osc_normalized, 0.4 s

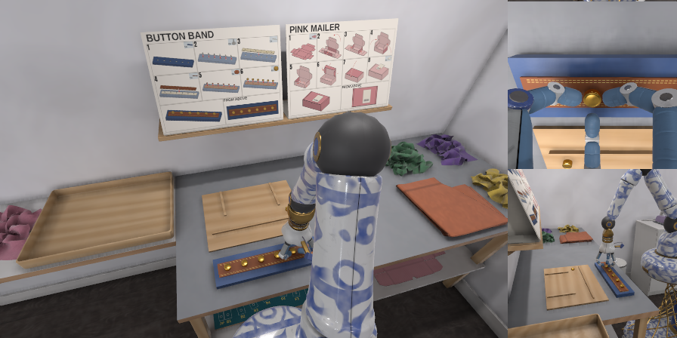R 395 -103 40, -1 0 -100, 51 86 -1, 27, tips 0 -22 133, 19 11 133, -18 10 132. Base. Head -15 41. Camera 21 130 769, 73 -19 -66, -26 -97 0

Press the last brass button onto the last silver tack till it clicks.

[0.471, -0.142, 0.040, 0.000, 0.000, 0.000, 0.62, 0.000, 0.000, 0.000, 0.000, 0.000, 0.000, 0.000, 0.000, 0.000, 0.000, 0.000, 0.000, 0.000, 0.000]
